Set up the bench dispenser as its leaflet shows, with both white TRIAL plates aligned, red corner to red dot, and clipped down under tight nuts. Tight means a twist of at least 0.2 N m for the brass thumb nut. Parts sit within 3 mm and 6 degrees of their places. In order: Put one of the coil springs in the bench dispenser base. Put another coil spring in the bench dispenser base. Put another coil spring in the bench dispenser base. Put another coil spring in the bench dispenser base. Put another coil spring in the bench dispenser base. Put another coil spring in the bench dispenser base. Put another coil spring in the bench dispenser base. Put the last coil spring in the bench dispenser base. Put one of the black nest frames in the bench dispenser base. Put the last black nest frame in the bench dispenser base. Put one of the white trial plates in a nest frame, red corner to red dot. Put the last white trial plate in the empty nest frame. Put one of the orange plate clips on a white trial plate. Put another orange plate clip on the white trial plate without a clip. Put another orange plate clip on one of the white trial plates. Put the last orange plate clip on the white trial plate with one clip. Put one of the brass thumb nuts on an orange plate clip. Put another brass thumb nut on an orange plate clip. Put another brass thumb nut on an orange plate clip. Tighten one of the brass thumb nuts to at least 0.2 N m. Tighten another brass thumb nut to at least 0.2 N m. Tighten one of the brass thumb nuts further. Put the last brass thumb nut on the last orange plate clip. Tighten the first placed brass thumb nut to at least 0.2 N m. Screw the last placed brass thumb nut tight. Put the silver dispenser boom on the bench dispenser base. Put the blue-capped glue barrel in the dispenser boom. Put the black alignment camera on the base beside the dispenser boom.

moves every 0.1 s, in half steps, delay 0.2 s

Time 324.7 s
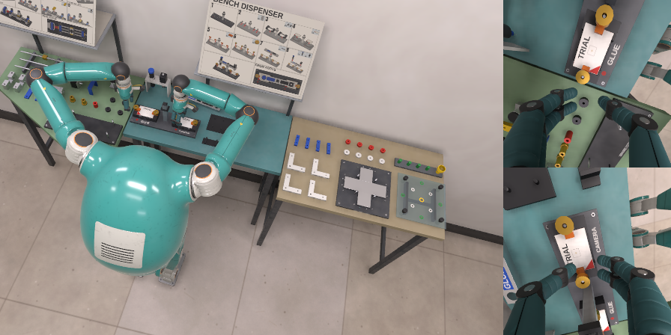C560 R481900519498600496467496406030t500476646i512522647m488522647e551847492 L418893530499600506519506402030t500525646i512478647m488478646e347836506

R572460455503404503500 L427480468498394496500
R576482453501400501500 L429482466498394496500
R582494452501396501500e569490428 L429480466497394497500
R583500451501394501500e567486418 L429480469497396497500
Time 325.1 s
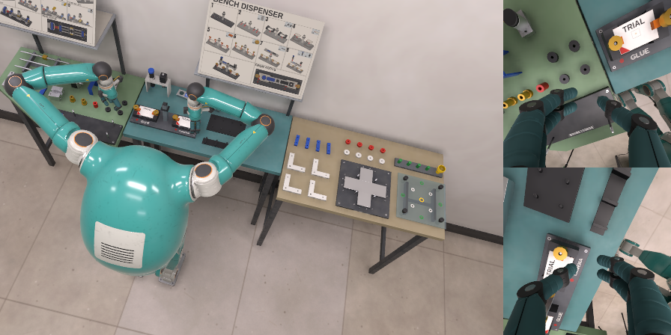C560 R497894508498600498529499404029t500477646i512522647m488522647e566844481 L402889523500600505584503445028t500523645i512478647m488478646e334831491

R581498451501396501500 L430480470497398497500
R579496453500398500500 L432482469499400499500
R577496456501400499500 L433482470499400499500
R574498459503404500500 L435482471499404499500e485490420
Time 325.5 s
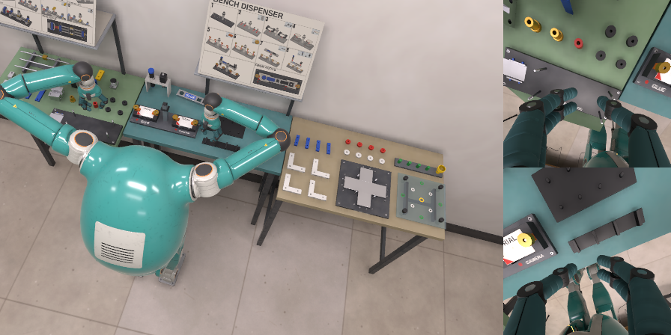C560 R515893497499600499589500454029t500477646i512522647m488522647e581842463 L386884516499600503598500522028t500523645i512478647m488478646e325826472

R566498462500416500500 L440482474499416499500e490496430
R553498467500432500500 L450486478500430500500
R537498479500450500500 L465492485499448501500
R523500489499468499500 L480494490499468501500
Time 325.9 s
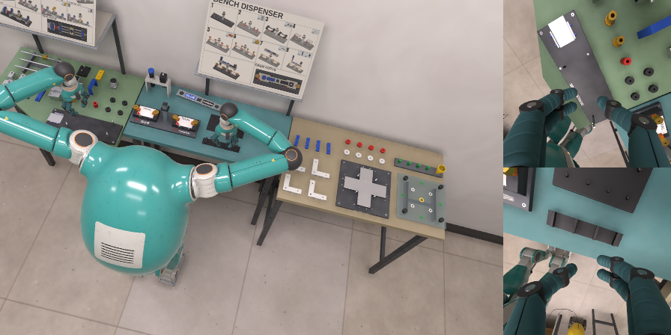C560 R531892487500600500597500522029t500477646i512522647m488522647e590837441 L372880509499600502559499581028t500523645i512478647m488478646e321823454

R512500495499484499500 L490498496500484500500
hold
hold
hold
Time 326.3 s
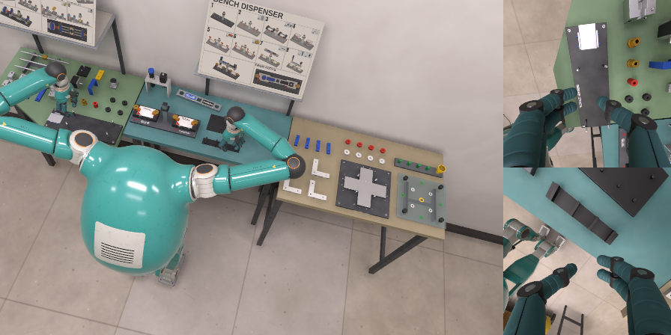C560 R537892484501600500588499547029t500477646i512522647m488522647e591833433 L367879507499600502534499594028t500523645i512478647m488478646e321822447

B500497500
B499491500
B498483500
B497476499
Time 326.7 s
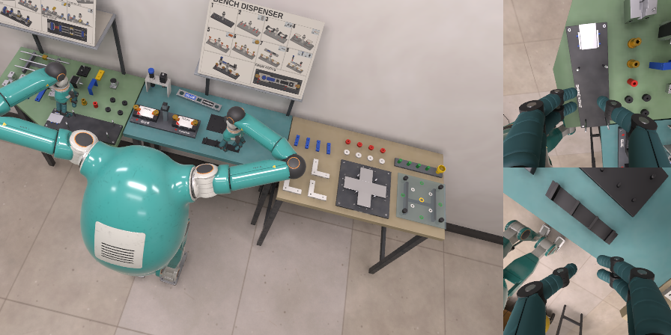C560 R538892484501600500588499548029t500477646i512522647m488522647e591833432 L367879507499600502534499594028t500523645i512478647m488478646e322822447

B496472499
B496469499
B497468499
B497470499
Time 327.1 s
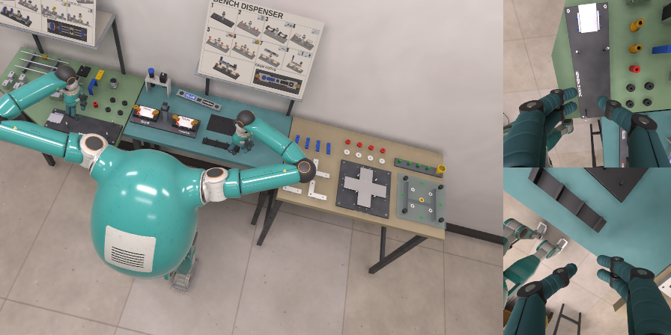C560 R548892480501600500588499547029t500477646i512522647m488522647e600833429 L378879503499600502534499594028t500523645i512478647m488478646e331822444

B497474499
B497479500
B498486500
B499494500
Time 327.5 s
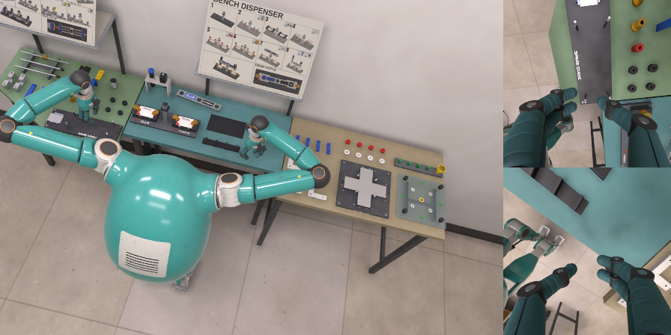C560 R561892476501600500588499547029t500477646i512522647m488522647e613833425 L391879499499600502535499594028t500523645i512478647m488478646e344822441

hold
hold
hold
hold
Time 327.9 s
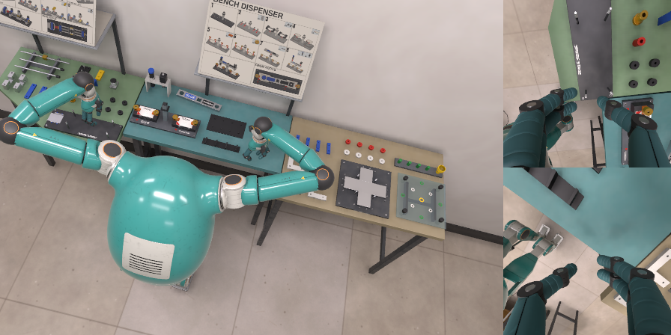C560 R563892475501600500588499547029t500477646i512522647m488522647e617833423 L393879498499600502535499594028t500523645i512478647m488478646e347822439

L515502510
L531504525
L557508548
L582512564t500501500i500499500m500499500
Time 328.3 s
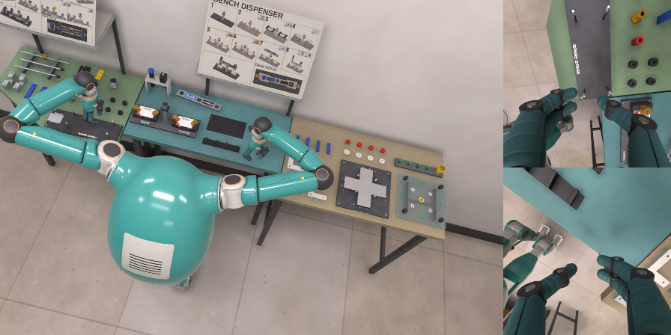C560 R563892475501600500588499547029t500477646i512522647m488522647e617833423 L395879500499600502535499594028t500523645i512478647m488478646e347822441

L598516576500502500500
L604518582t500502500i500498500m500498500
L607518584t500502500i500498500e569536639
L606520583t500503500i500497500m500498500
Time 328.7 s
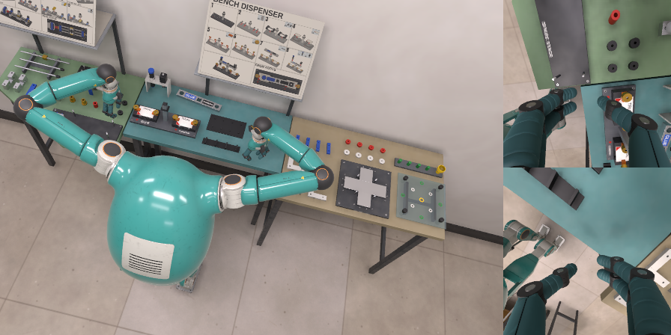C560 R563892475501600500588499547029t500477646i512522647m488522647e617833423 L414882515498600501536500593030t500524645i512477647m488477646e352826467

L606522583501502499500t500502500i500498500
L603524583t500502500i500498500m500498500
L603526583
L605530580t500502500i500498500m500498500
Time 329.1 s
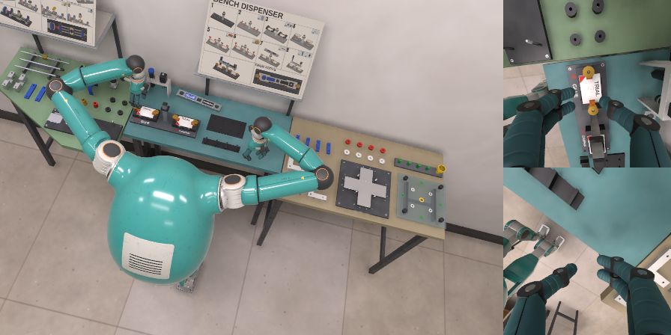C560 R563892475501600500588499547029t500477646i512522647m488522647e617833423 L437886533499600501536500593035t500527646i512475647m488475646e370835495

L609536573
L610542566t500502500i500498500m500498500e613520547
L610546560503496500500
L607546554503494500500
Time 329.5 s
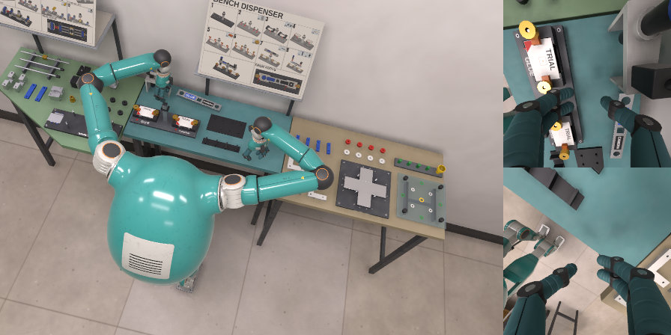C560 R563892475501600500588499547029t500477646i512522647m488522647e617833423 L461894550499600500536500593038t500529646i512473647m488473646e394842511

L595542547m500499500
L576534538501498499500
L551524527
L532516518503498500500
